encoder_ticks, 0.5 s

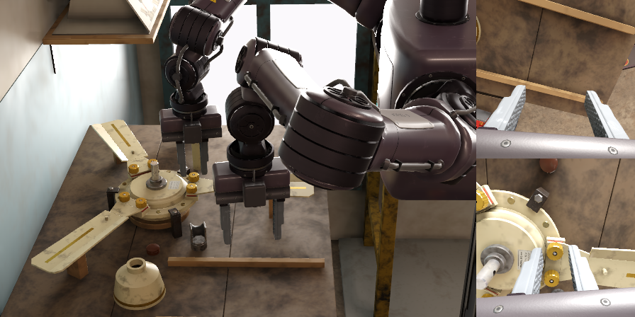R joints 114 30 -115 104 -72 17 61, 472 -115 88, 0 1 -100, -98 -20 0, 29. L joints 127 50 -110 135 -79 22 -86, 347 170 143, 0 -1 -100, -98 -18 0, 67. Torso joints 641. Base. Camera 290 1168 861, 6 -86 -50, -100 -6 -3
3347,2384,739,3227,1227,2244,2742,29,3494,2612,792,3582,1148,2301,1065,67,641,0,0,2048

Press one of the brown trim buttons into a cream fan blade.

3468,2751,736,3444,1301,2229,2644,38,3495,2612,792,3582,1148,2302,1064,67,641,0,0,2048
